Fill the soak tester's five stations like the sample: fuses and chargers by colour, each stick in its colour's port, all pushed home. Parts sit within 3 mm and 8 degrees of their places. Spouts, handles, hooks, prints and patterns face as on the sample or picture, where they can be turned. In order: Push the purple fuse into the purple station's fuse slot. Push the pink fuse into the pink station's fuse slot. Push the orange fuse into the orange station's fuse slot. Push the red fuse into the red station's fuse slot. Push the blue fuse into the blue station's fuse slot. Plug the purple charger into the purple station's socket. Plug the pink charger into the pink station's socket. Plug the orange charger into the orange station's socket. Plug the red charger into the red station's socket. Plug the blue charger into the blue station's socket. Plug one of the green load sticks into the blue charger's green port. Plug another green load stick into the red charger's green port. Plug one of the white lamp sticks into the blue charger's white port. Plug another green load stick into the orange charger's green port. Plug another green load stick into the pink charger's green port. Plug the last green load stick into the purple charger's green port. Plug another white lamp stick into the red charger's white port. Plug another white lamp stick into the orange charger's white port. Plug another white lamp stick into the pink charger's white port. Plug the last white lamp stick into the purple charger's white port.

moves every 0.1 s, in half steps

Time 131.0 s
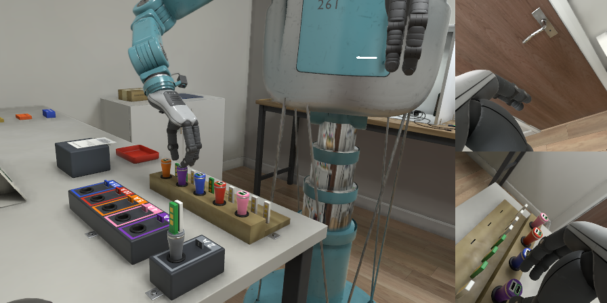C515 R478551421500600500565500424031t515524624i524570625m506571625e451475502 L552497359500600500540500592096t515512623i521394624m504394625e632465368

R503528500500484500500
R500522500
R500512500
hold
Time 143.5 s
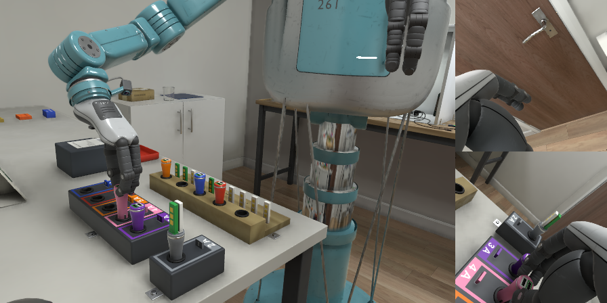C515 R459551380502600498566497425014t515532624i523561625m506561625e461486462 L552497359500600500540500592096t515512623i521394624m504394625e632465368

R498524501
R500524503
R500522503
R500520503
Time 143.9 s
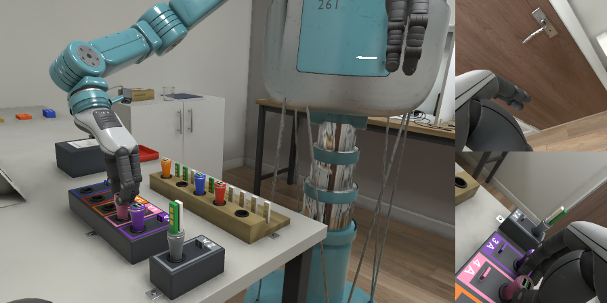C515 R459554380502600498566497425013t515532624i523561625m506561625e462487461 L552497359500600500540500592096t515512623i521394624m504394625e632465368

R498518504
R498522504
R498522504
hold
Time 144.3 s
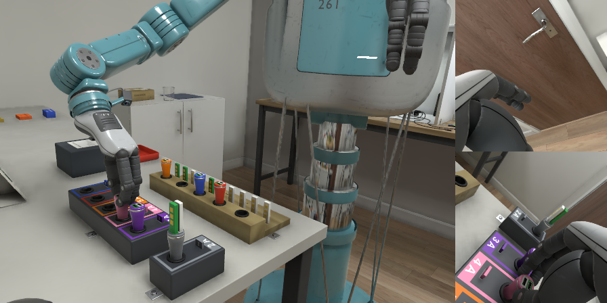C515 R459555380502600497566496425013t515532624i523561625m506561624e463487460 L552497359500600500540500592096t515512623i521394624m504394625e632465368

hold
R500514503t502516494i499491497m500492497
R501506502t499500500i500499500m500499500
R501502502t500499500i500501500m500501500
R501500502t500499500i499502500m500502500
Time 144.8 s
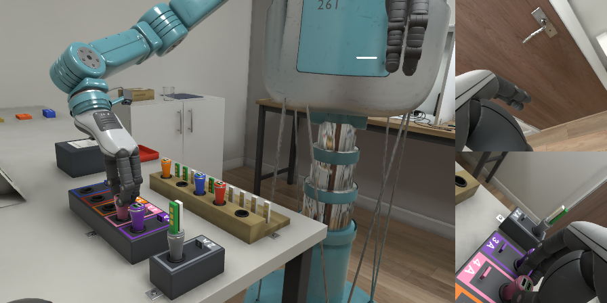C515 R459554380502600498566497425017t514530624i524562626m506562625e462487460 L552498359500600500540500592096t515512623i521394624m504394625e632465368

R501500502t500499500i499502500m500502500
R501496502t500498500i500503500m500503500
R500486500t500493500i500507500m500508500
R500472503t501494500i501506500
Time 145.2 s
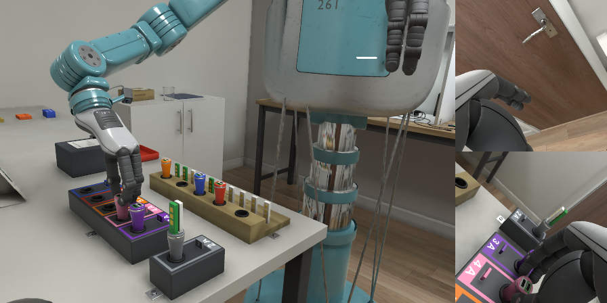C515 R459553380502600498566497425024t514527624i523566626m506566625e462486461 L552497359500600500540500592096t515512623i521394624m504394625e632465368

R504462522m500504501e473486537
R509462546
R515476575
R519488595502498499500t500500501
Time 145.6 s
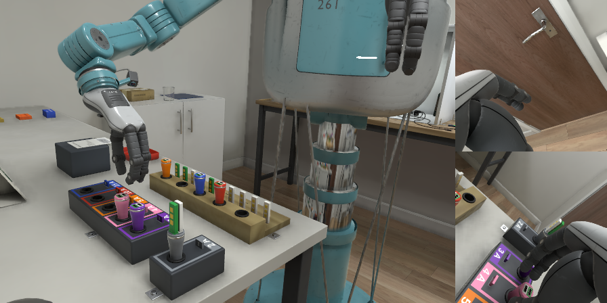C515 R461546389501600498566498425032t515523624i524570626m506571626e456484473 L551497359500600500540500592096t515512623i521394624m504394625e632465368

R520496606
R519500607
R519500607501498502500
R518500603
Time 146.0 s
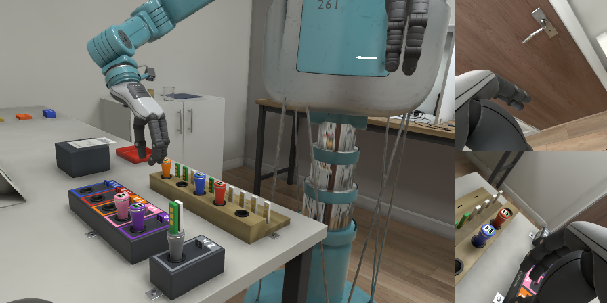C515 R465546411500600499567499426032t515523625i524570626m506570626e451478495 L551497359500600500540500592096t515512623i521394624m504394625e632465368

R518504593
R516510580502498499500
R512518561e491460531
R506524542502498499500e495476516
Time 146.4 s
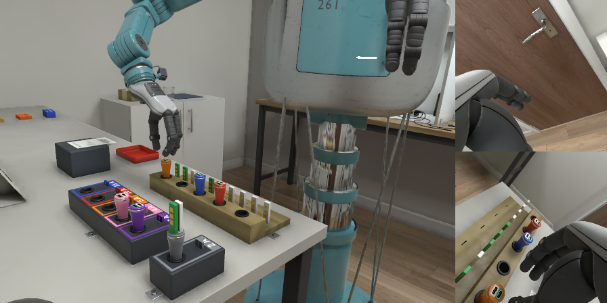C515 R468547428500600499568499426032t515523625i524570626m506570626e448467507 L552497359500600500540500592096t515512623i521394624m504394625e632465368

R503528525503498500500e502502506
R501530512
R501530504
R501524502
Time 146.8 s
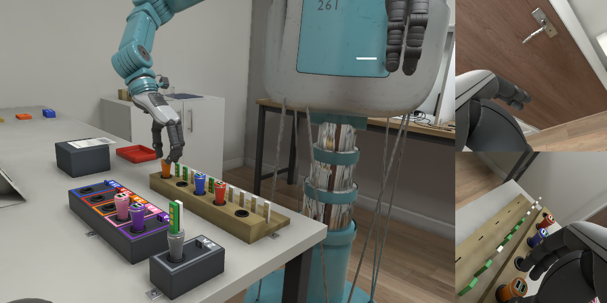C515 R469553432500600500568500427032t515523625i524570626m506570626e449469508 L552497359500600500540500592096t515512623i521394624m504394625e632465367

R500514500
hold
hold
hold
Rt500506500i500494500m500494500
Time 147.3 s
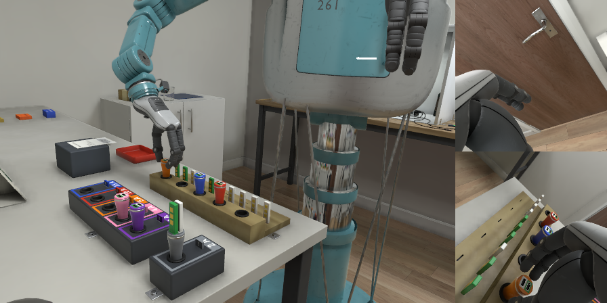C515 R469555432500600500568500427032t515523625i524570626m506570626e450470508 L552497359500600500540500592096t515512623i521394624m504394625e632465368

hold
Rt500506500i500494500m500494500
Rt500506500i500494500m500494500
Rt500505500i500494500m500494500
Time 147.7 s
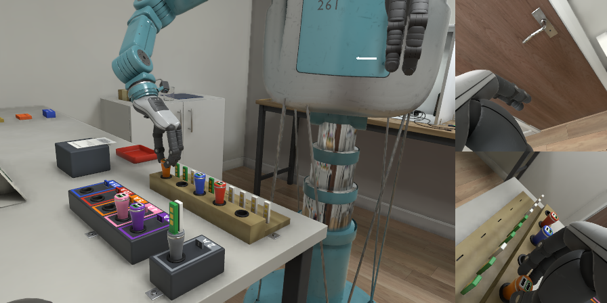C515 R469555432500600500568500427018t515530625i524563626m506563626e450470508 L552497359500600500540500592096t515512623i521394624m504394625e632465368

Rt500502499i500498499m500498499
Rt501514495i499494497m500494496
Rt503528489i498488495m499489494
Rt504535484i497484494m499484492
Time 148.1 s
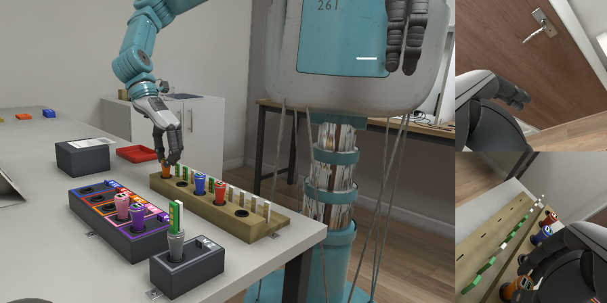C515 R469555432500600500568500427014t516532624i524561625m506562625e450470508 L552497359500600500540500592096t515512623i521394624m504394625e632465368

Ri497483494
R500492500t503532486
R500480500
R500462500
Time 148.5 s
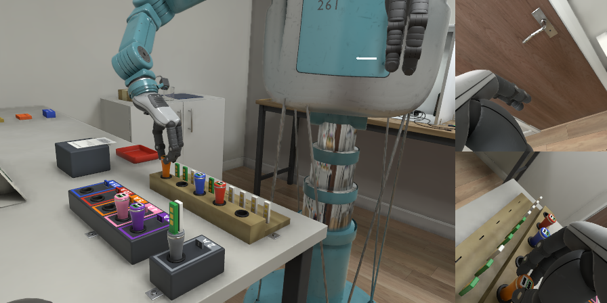C515 R469552432500600500568500427013t515533624i525561625m506562625e449469508 L552497359500600500540500592096t515512623i521394624m504394625e632465368

R499444498
R492438479
R477448445
R467466417499500498500
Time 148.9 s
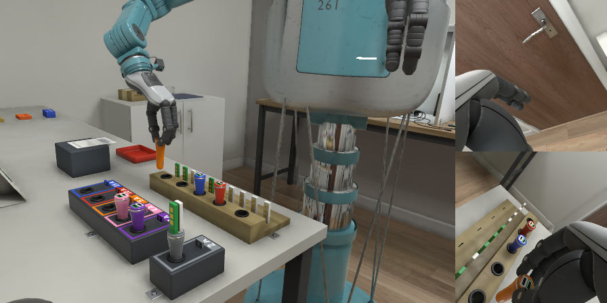C515 R465541424500600500568500427013t515533624i525561625m506562625e447465507 L552497359500600500540500592096t515512623i521394624m504394625e632465368

R459482403
R460492401
R461498402
R464500410497502500500
